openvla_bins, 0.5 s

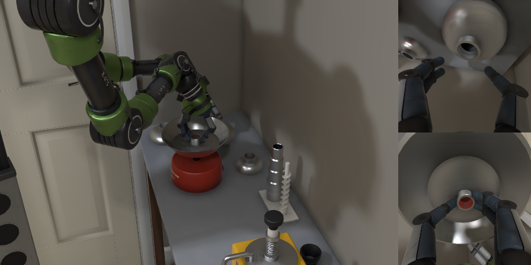R -9 13 1657, -3 82 58, -95 -21 25, 25, tips 0 -21 144, 12 21 146, -12 21 146. L 55 -72 1902, 53 77 36, -9 -37 92, 74, tips 0 46 146, 12 -45 147, -12 -45 147. Camera 1101, -2 -83 -56

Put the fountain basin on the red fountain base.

129 158 148 129 127 129 20 128 128 128 128 128 128 128 128 128 128 128 128 128 128 128 149 128 128 128 128 128 128 128 128 128
